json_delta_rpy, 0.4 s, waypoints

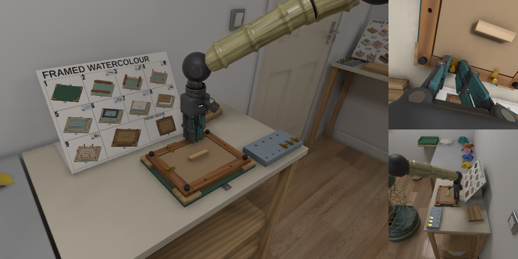R 829 -172 848, 0 0 -100, 4 100 0, 23. Camera 289 323 1316, 63 -58 -52, -65 -76 5

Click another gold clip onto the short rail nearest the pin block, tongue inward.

{"arm": {"position": {"x": -7.1, "y": -8.6, "z": 23.9}, "rotation": {"roll": 0.2, "pitch": -0.3, "yaw": 0.6}}}
